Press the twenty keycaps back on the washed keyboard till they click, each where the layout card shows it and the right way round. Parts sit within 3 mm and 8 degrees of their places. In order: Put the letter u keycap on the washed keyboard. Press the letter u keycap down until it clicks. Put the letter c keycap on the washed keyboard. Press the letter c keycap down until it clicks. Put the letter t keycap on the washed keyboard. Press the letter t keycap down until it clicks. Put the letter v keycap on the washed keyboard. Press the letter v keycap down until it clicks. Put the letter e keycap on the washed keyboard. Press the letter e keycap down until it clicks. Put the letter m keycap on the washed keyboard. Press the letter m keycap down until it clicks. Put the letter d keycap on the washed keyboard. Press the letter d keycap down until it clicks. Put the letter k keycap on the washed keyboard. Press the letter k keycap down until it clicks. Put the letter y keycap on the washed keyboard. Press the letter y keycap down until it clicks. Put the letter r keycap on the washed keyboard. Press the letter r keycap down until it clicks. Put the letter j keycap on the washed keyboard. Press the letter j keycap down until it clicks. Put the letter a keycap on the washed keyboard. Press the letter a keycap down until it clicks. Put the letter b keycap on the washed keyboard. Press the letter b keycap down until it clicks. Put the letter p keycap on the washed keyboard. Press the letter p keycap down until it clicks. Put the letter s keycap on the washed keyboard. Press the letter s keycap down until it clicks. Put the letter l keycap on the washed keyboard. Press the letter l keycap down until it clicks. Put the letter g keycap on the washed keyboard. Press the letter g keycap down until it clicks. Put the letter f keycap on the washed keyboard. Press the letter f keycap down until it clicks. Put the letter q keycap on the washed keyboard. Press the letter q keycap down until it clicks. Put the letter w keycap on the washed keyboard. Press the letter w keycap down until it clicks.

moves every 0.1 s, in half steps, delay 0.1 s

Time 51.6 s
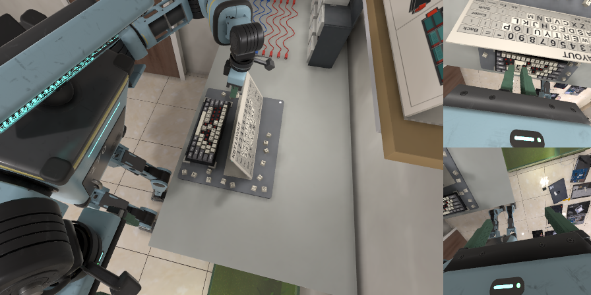C562 R451613254501600500476501403110e383558216 L501655383487599503474500403015e474610451

L444592514500496500500
L465586509
L480570504499498501500
L490550502
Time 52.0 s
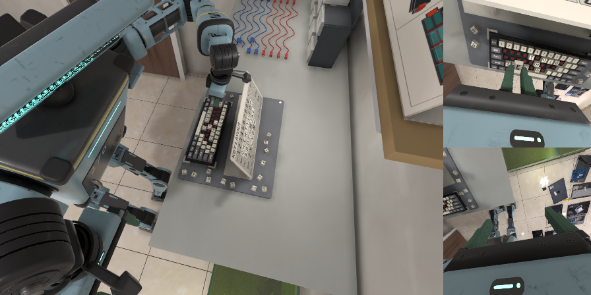C562 R451613254501600500476501403110e383558216 L490673386487599503476500403015e470617456

L497534500
L500522500
L500512500
hold
